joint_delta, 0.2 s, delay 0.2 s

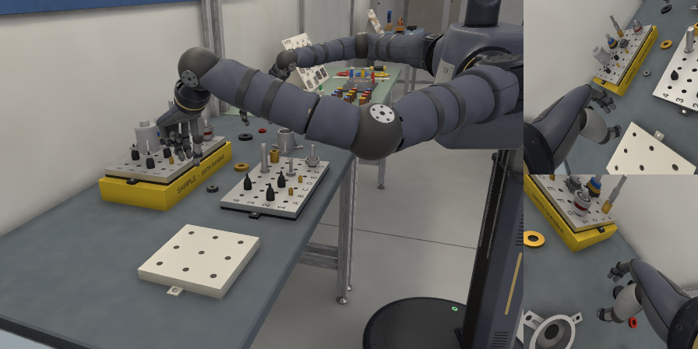R joints 89 57 -93 93 67 -56 39, 629 -297 91, -1 0 -100, 100 10 -1, 64, tips 15 7 124, 24 86 125, 6 86 125, -10 40 66, -21 39 59. L joints 81 39 -53 56 86 -80 -33, 690 300 192, 0 0 -100, -70 71 0, 31, tips 15 -23 124, 24 -69 125, 6 -70 125, -10 -40 66, -22 -39 59. Torso joints 675. Base. Camera 425 1098 504, 13 -91 -40, -99 -12 -4

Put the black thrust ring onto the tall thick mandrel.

R448462534271664585184501t500500500i500500500m500500500r500500500l500500500 Lt500500500m500500500r500500499l500500500 B500500500
